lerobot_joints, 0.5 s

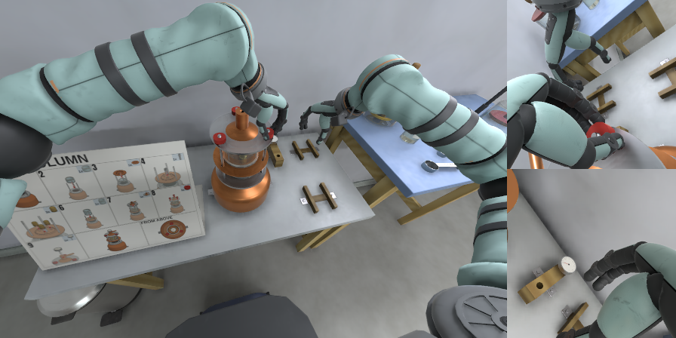R joints 55 80 -20 119 100 -93 65, 533 -287 224, 0 0 -100, 98 21 0, 55, tips 13 5 104, 20 73 105, 6 73 105. L joints 109 27 -61 85 110 -80 35, 500 -145 274, 0 0 -100, -33 94 0, 15, tips 23 -26 103, 18 -54 104, 4 -53 104. Torso joints 144. Base. Head -14 37. Camera 213 -22 525, 59 -19 -79, -23 -97 6
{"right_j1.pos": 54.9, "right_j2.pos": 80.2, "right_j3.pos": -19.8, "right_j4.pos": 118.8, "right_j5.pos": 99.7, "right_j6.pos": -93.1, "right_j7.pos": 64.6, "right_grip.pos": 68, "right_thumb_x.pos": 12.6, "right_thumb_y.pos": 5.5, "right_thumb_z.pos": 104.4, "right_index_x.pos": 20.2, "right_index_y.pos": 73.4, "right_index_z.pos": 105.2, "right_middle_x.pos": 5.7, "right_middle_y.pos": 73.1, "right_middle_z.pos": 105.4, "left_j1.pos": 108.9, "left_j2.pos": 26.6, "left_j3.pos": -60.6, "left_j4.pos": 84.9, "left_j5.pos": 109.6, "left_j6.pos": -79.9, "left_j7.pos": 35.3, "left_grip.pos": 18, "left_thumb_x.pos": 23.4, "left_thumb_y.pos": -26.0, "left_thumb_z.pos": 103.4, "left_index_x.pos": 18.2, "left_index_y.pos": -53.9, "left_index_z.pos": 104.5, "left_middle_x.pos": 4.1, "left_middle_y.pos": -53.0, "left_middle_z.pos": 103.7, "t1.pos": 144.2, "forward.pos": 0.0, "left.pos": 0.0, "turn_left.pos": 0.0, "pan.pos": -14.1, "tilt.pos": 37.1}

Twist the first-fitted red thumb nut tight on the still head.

{"right_j1.pos": 55.1, "right_j2.pos": 80.1, "right_j3.pos": -20.0, "right_j4.pos": 118.8, "right_j5.pos": 99.6, "right_j6.pos": -93.2, "right_j7.pos": 64.7, "right_grip.pos": 68, "right_thumb_x.pos": 12.6, "right_thumb_y.pos": 5.2, "right_thumb_z.pos": 104.3, "right_index_x.pos": 20.2, "right_index_y.pos": 73.6, "right_index_z.pos": 105.2, "right_middle_x.pos": 5.7, "right_middle_y.pos": 73.2, "right_middle_z.pos": 105.4, "left_j1.pos": 107.3, "left_j2.pos": 25.3, "left_j3.pos": -58.0, "left_j4.pos": 81.8, "left_j5.pos": 114.6, "left_j6.pos": -81.9, "left_j7.pos": 24.1, "left_grip.pos": 29, "left_thumb_x.pos": 23.0, "left_thumb_y.pos": -21.2, "left_thumb_z.pos": 103.5, "left_index_x.pos": 18.2, "left_index_y.pos": -59.1, "left_index_z.pos": 104.6, "left_middle_x.pos": 3.5, "left_middle_y.pos": -57.2, "left_middle_z.pos": 103.9, "t1.pos": 144.3, "forward.pos": 0.2, "left.pos": 0.1, "turn_left.pos": 0.0, "pan.pos": -14.1, "tilt.pos": 37.2}
